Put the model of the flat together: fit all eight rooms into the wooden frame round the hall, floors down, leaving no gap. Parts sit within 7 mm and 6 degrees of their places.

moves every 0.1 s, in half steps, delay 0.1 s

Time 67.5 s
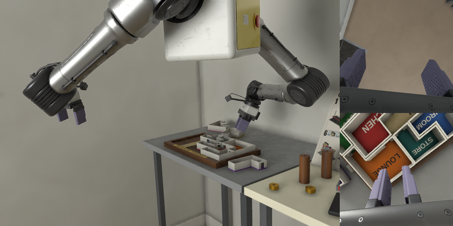C511 R569591590454589501502500600022e609538510 L406560538507599515580503440094e423522452

R498498568500566500500e446542508
R498500566500564500500e444542512
R498500566500564498500e442540516
R500500562500564498500e438540518
R500500562500564500500
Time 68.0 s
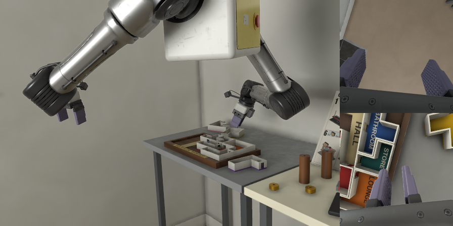C511 R568591608463589526559500581022e595549513 L406560538507599515580503440094e423522452

R500502562502566500500
R500500562502566498500
R500500562500564498500
R502498562500564500500e420530550
R502500556500556500500e444520546
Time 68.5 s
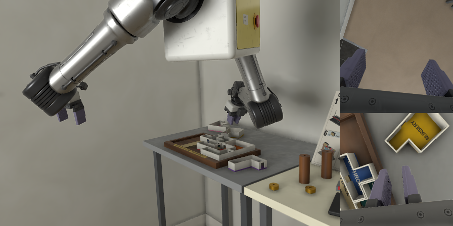C511 R568591624485589543594500533022e577558522 L406560538507599515580503440094e423522452

R500500548500548498500e536492544
R502498546500544498500e630456556
R506500546500544500500e664430580
R500504546500544500500e640420602
R498508548498544500500e592426610
